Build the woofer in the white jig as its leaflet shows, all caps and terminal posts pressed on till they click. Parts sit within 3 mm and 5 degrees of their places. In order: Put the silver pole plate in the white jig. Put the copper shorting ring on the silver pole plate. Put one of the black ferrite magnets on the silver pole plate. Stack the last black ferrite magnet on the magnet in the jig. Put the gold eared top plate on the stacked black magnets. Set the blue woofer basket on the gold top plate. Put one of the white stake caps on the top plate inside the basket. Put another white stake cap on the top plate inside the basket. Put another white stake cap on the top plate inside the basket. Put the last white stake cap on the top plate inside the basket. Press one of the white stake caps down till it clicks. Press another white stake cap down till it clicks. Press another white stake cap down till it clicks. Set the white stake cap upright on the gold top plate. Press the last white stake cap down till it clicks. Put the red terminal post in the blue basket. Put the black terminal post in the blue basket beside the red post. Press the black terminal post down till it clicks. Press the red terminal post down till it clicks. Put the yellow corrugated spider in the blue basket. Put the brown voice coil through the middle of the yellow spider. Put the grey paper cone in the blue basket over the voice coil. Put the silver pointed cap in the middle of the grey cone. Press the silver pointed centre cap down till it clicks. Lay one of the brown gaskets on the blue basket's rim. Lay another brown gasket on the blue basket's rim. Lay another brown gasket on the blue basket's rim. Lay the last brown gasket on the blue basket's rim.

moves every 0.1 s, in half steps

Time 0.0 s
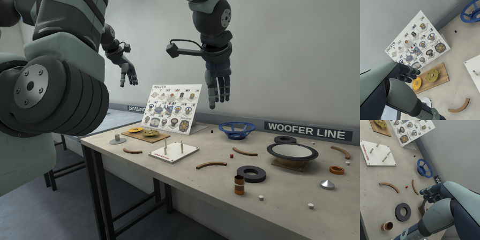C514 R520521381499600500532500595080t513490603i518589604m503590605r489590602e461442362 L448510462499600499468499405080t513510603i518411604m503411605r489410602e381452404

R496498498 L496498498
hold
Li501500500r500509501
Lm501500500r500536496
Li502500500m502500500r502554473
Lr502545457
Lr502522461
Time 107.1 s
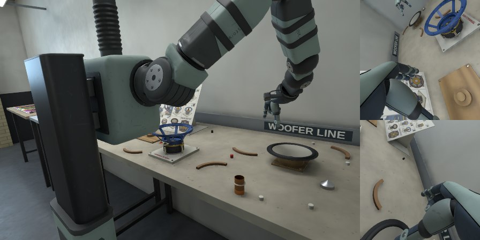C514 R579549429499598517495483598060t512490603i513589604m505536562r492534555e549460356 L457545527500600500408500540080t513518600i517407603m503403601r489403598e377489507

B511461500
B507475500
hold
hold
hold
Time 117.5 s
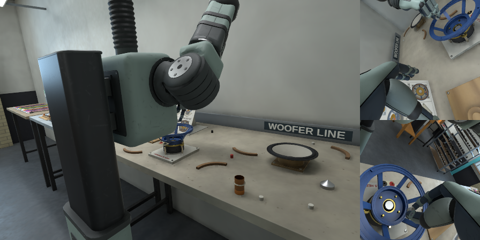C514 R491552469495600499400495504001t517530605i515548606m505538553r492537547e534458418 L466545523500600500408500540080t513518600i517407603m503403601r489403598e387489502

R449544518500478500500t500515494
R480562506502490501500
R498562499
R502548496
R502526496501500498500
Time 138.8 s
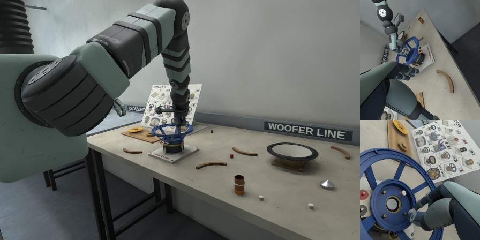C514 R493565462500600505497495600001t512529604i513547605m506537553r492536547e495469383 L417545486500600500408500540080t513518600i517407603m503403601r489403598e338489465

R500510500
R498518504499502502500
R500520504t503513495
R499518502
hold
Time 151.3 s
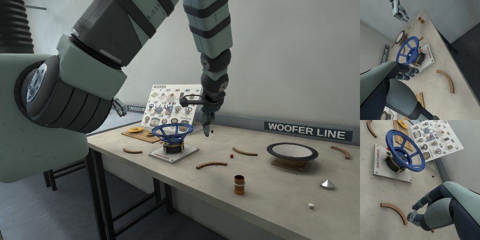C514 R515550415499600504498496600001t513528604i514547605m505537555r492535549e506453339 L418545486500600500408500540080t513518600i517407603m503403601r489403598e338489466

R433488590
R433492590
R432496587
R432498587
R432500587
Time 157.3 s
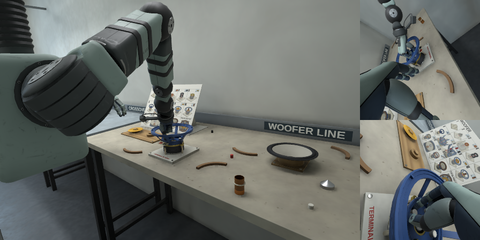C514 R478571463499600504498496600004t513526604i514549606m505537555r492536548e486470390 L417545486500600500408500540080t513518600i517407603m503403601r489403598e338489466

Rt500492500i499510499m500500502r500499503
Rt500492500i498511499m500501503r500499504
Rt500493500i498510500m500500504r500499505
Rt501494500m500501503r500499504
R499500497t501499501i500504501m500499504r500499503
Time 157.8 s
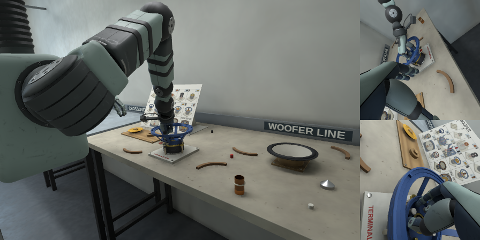C514 R479571463500600504498496600014t512521604i512557604m505537559r492534554e486470390 L418545486500600500408500540080t513518600i517407603m503403601r489403598e338489466

R499500497t502506500i501497500
R502498496t502512498i502491498m500499499r500500498
Rt502515496i502487497
R504496497m500500497
R504486497t500505499i500497500m500500497r500500498
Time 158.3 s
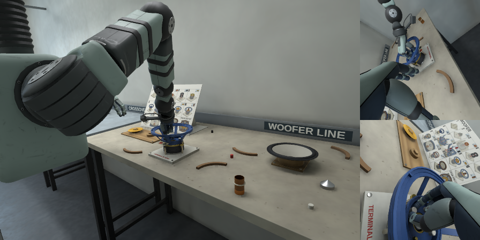C514 R479571463499600504498496600001t513530603i514550603m505536559r492534552e486470390 L417545486500600500408500540080t513518600i517407603m503403601r489403598e338489465

R504472497t499498501i499503501r500500498
R501456498t500498501m500500497r500500498
R499442497t500500501i500500501m500501499r500501499
R505432489500502500500t500501500i500499500
R518430476t500498500i500501500m500499503r500500502
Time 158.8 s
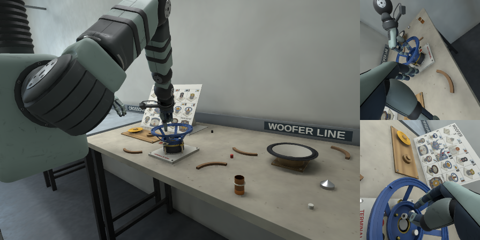C514 R480558462500600504499496600002t513529604i513552605m505537556r492535550e485462384 L417545486500600500408500540080t513518600i517407603m503403601r489403598e338489465

R539444456500506500500t500494500i500505500m500500504r500499504
R559470433500510500500t500493501m500500504r500499504
R573492417500512500500t500494501m500501503r500500503
R576502415500512500500
R576506416500510500500i499501500m500500502e549494439
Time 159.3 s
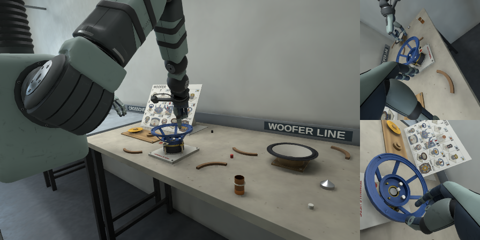C514 R497552444500600505507495600013t513522604i513557605m506537561r492534555e492454370 L418545486500600500408500540080t513518600i517407603m503403601r489403598e338489466

R574508416500510500500
R575510414500512500500
R575512414500512500500
R575514414500512500500
R574514416500512500500
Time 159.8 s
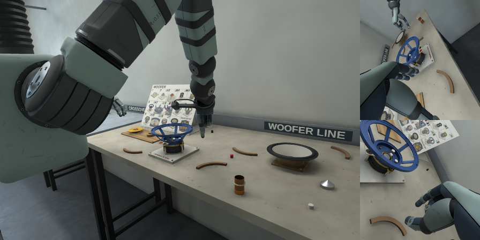C514 R517555423501600505518495598013t513521605i513558605m506537562r492534555e504454353 L417545486500600500408500540080t513518600i517407603m503403601r489403598e338489465

R574516416500512500500
R574516416500512500500
R575518414500512500500
R574518416500512500500
R574520416498512499500
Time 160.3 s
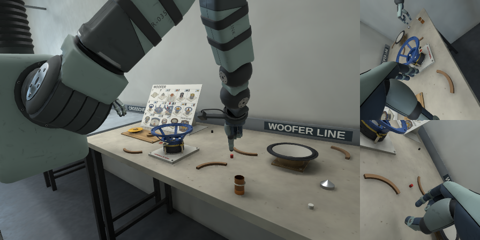C514 R536560401501600505528495596013t513521605i513558605m506537562r492534555e511458336 L418545486500600500408500540080t513518600i517407603m503403601r489403598e338489466

R574520416498510499500
R573522417500510500500
R573522417500512500500
R571524417500512500500
R570526418501512498500e517536455
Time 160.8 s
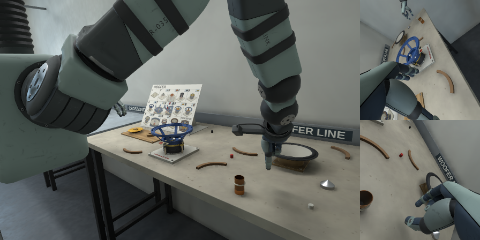C514 R556566380501600505538495592013t513521605i513558605m506537562r492534555e516465323 L418545486500600500408500540080t513518600i517407603m503403601r489403598e338489466

R569530420499512497500e517540459
R568530422498510499500
R561532427500510500500
R552532438500508500500
R539532452500508500500
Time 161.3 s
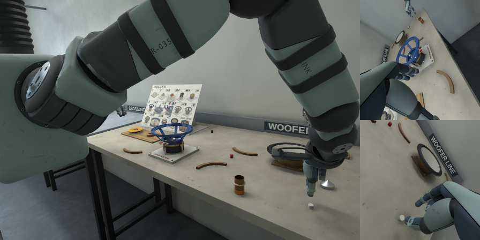C514 R573575362502600505546495589013t513521605i513558605m506537562r492534555e520476314 L418545486500600500408500540080t513518600i517407603m503403601r489403598e338489466

R526530468
R515522483
R506510492
hold
hold
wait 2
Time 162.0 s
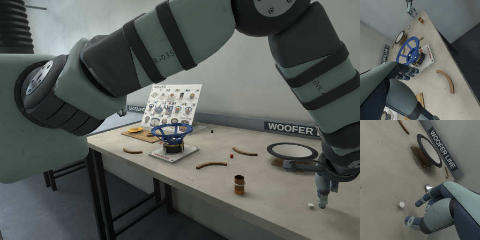C514 R576579359502600505547495588013t513521605i513558605m506537562r492534555e522481313 L418545486500600500408500540080t513518600i517407603m503403601r489403598e338489466

R497498501
R496498503
hold
hold
hold
R496500500
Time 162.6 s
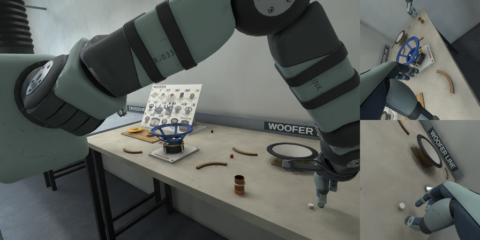C514 R575579360502600505547495588013t513521605i513558605m506537562r492534555e522481313 L418545486500600500408500540080t513518600i517407603m503403601r489403598e338489466

R495504502
R496506505
R495506506
R495504506
R493504505
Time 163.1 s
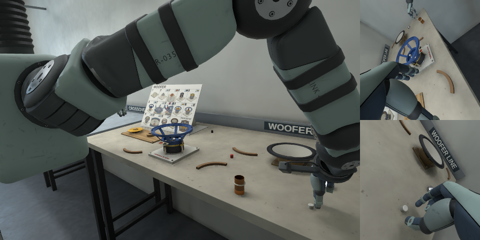C514 R575580361502600505547495588013t513521605i513558605m506537562r492534555e523482314 L418545486500600500408500540080t513518600i517407603m503403601r489403598e338489466

R493506505
R492506507
R495506506499502497500
R496506505
R496508503500500500500
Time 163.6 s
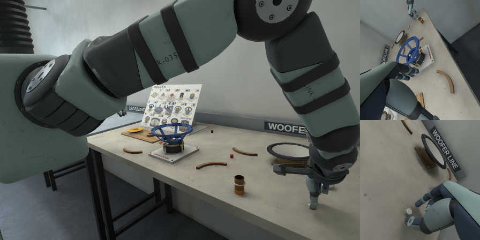C514 R573583363503600504548495588013t513521605i513558605m506537562r492534555e523482315 L418545486500600500408500540080t513518600i517407603m503403601r489403598e338489466

R496508503
R497508501
R498508499
R499506497
R498506499
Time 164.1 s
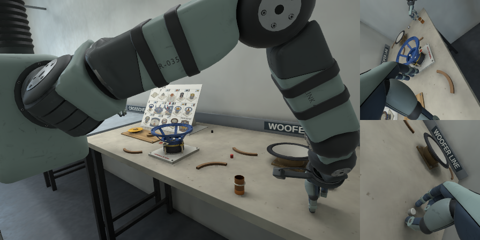C514 R573585363503600504547495588013t513521605i513558605m506537562r492534555e524484315 L418545486500600500408500540080t513518600i517407603m503403601r489403598e338489466

R498504499
R498498499
hold
hold
hold
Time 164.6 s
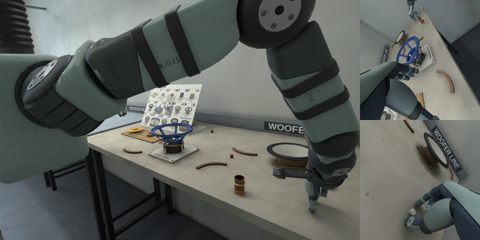C514 R573585363503600504547495588013t513521605i513558605m506537562r492534555e524484316 L418545486500600500408500540080t513518600i517407603m503403601r489403598e338489466

R497498496
hold
hold
R496498498
R495498497t500502500
R495498496t500506500i500497501
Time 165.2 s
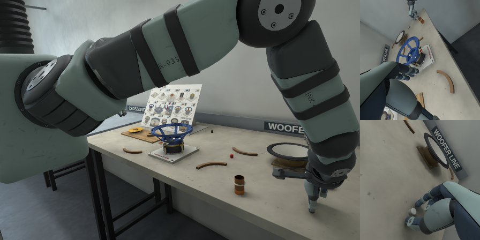C514 R573585363503600504547495588013t513521605i513558605m506537562r492534555e524484315 L418545486500600500408500540080t513518600i517407603m503403601r489403598e338489466

hold
Rt500505500i500496500
Rt500505500i501494500
Rt500504500i501494500
Rt500505500i501495500
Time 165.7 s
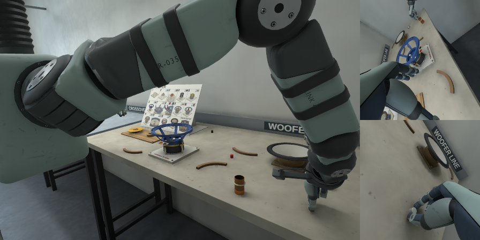C514 R573585363503600504547495588003t513529605i513552606m506537562r492534555e524484315 L418545486500600500408500540080t513518600i517407603m503403601r489403598e338489466

Rt500502500
Rt500506498i500494498m500500499
R498500499t501511496i502488496m500500497r500500498
R498498499t501514494i502485494
R498486499m500500497r500500497
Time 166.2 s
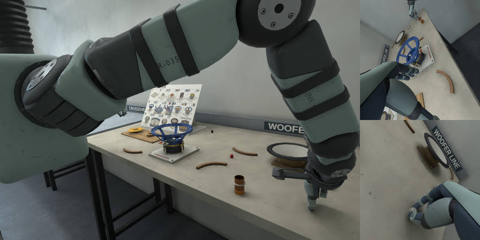C514 R573585363503600504547495588000t513531604i513550606m506537560r492534554e524484315 L418545486500600500408500540080t513518600i517407603m503403601r489403598e338489466

R495472502t501514495i502485495m500500497
R485460513500506500500t502514495r500500498
R474454527500514500500m500500497r500500498
R461448544500520500500
R452446554500524500500m500500497r500500498
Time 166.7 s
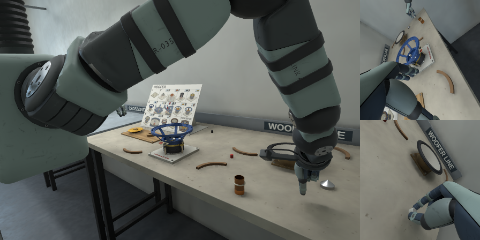C514 R568575368503600504555495583000t512530604i513549606m506537556r492534551e520474317 L418545486500600500408500540080t513518600i517407603m503403601r489403598e338489466

R444444562500528500500
R439444568500532500500m500500498r500500498
R437444572500534500500
R437446572500534500500
R437450572500532500500m500501499r500501499
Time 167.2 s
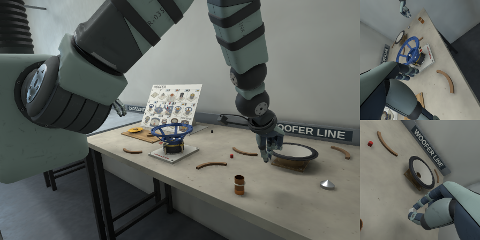C514 R552561385504600502576495565000t512530604i513549606m506537554r492534548e511457331 L418545486500600500408500540080t513518600i517407603m503403601r489403598e338489466

R438454570502532501500
R444462562502530501500
R453470551502526501500
R463482540500520500500r499501499
R473492529500516500500
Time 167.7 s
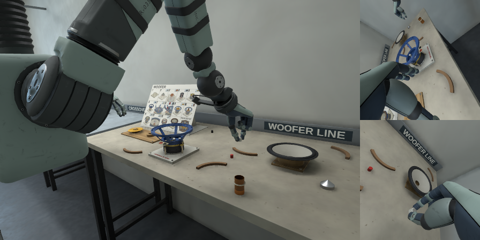C514 R539552401505600501589495545001t512530604i513549606m506538553r492535547e497448352 L417545486500600500408500540080t513518600i517407603m503403601r489403598e338489466

R486498515
hold
R499500497502500501500
hold
B500501500
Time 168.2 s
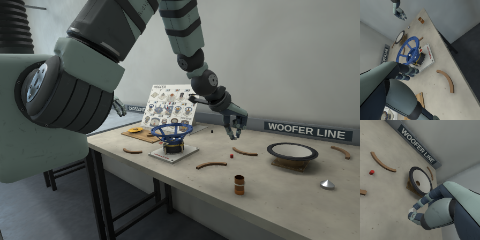C514 R537552403505600501591495541001t512530604i513549606m506538553r491536547e495448355 L418545486500600500408500540080t513518600i517407603m503403601r489403598e338489466

B500507500
B500519500
B500533500
B500544500
B500551500
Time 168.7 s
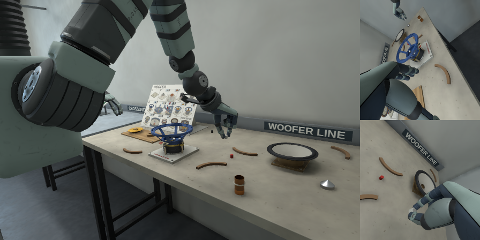C514 R529552410505600502591495541001t512530604i513549606m506538553r491536547e486448364 L410545494500600500408500540080t513518600i517407603m503403601r489403598e329489474

B499554500
B499552500
B500546500
B500536500
B500524500
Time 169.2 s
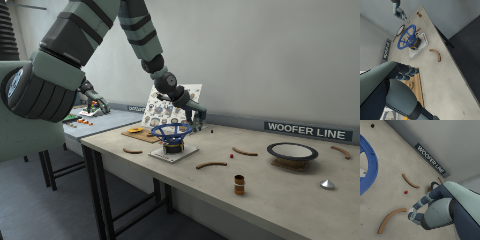C514 R509552429505600501591495541001t512530604i513549606m506538553r491536547e468448381 L390545512501600500408501540080t513518600i517407603m503403601r489403598e311489491

Rt503514495 B500511500
hold
hold
hold
hold
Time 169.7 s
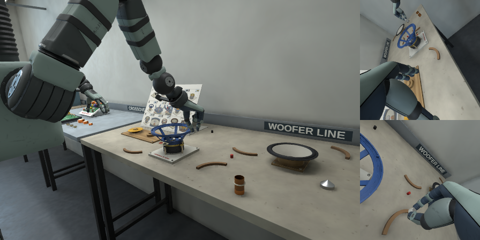C514 R508552430505600502591495541001t513530604i513549606m506538553r491536547e466448382 L389545513500600500408500540080t513518600i517407603m503403601r489403598e309489493

hold
hold
hold
hold
R488490512500508500500
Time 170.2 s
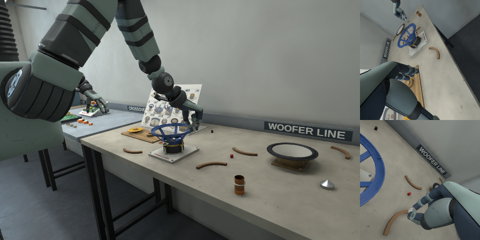C514 R508552430505600501591495541001t513530604i513549606m506538553r491536547e465448383 L388545513500600500408500540080t513518600i517407603m503403601r489403598e309489493

R470482530500516500500
R456484550500522500500
R447494559500526500500
R441504567500532500500
R439510568500534500500
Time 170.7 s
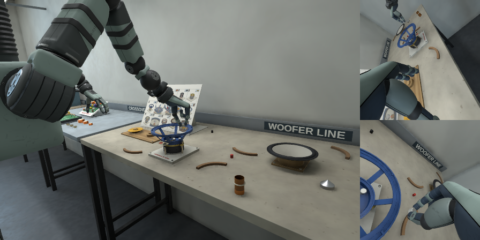C514 R496550443505600500598495521001t513530604i513549606m506538553r491536547e453449398 L388545514500600500408500540080t513518600i517407603m503403601r489403598e309489493

R440520564502532501500
R448528557502528501500e474548568
R467544535502518501500e504552551
R489554510e520548536
R501552498e525540526
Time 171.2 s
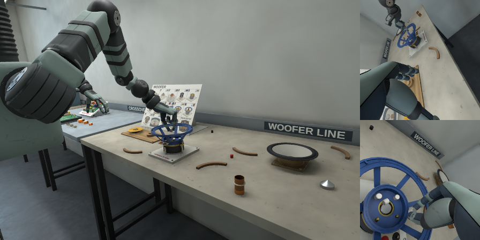C514 R486560455505600499600495501001t513530604i513549606m506538553r491536547e448460413 L388545514500600500408500540080t513518600i517407603m503403601r489403598e309489493

R502540496500500500500e529536518
R500522496
hold
R499500497
hold
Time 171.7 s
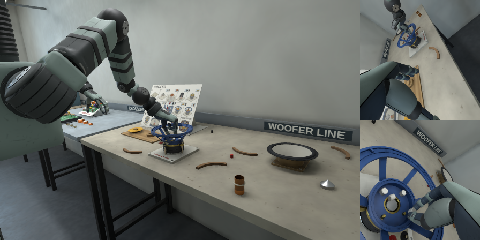C514 R486565455505600499600495501001t513530604i513549606m506538553r491536547e452465415 L388545514500600500408500540080t513518600i517407603m503403601r489403598e309489493

hold
R502508496500498500500
R504516497500496500500
R502518496500496500500
R502514496
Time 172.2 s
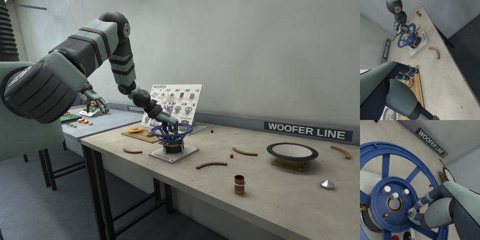C514 R486568455505600499600495504001t513530604i513549606m506538553r491536547e453466416 L388545514500600500408500540080t513518600i517407603m503403601r489403598e309489493

R500508496
hold
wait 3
R502500496
hold
hold
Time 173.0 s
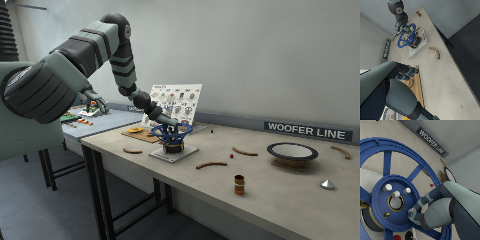C514 R486569455505600499600495504001t513530604i513549606m506538553r491536547e453467417 L388545514500600500408500540080t513518600i517407603m503403601r489403598e309489493

R500498496
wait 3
R501500498501498503500
R498500499
R499502497t501514496i503485494
R499502497
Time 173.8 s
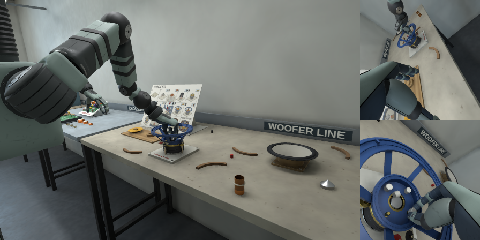C514 R486569455504600500600496505001t513530604i513549606m506538553r491536547e454467416 L388545513500600500408500540080t513518600i517407603m503403601r489403598e309489493

R501502498
R501502498
R499504497
hold
R499502497t503515494i501486494
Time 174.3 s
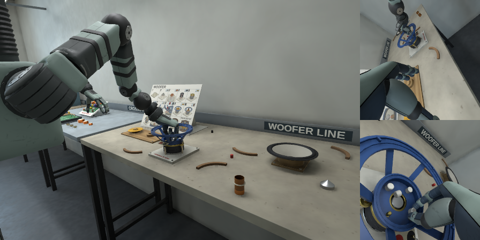C514 R486570455504600499600496505001t512530605i515549606m506538553r491536547e454468417 L388545514500600500408500540080t513518600i517407603m503403601r489403598e309489493

R499502497
R499504497
hold
Rt503514495
hold
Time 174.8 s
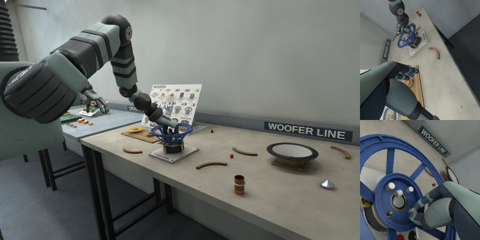C514 R486571455504600500600496505001t513530604i513549605m506538553r491536547e454468417 L388545513500600500408500540080t513518600i517407603m503403601r489403598e309489493

hold
Rt501507498i501493498
Rt499500500i500500501
Ri500501500
Rt500499500
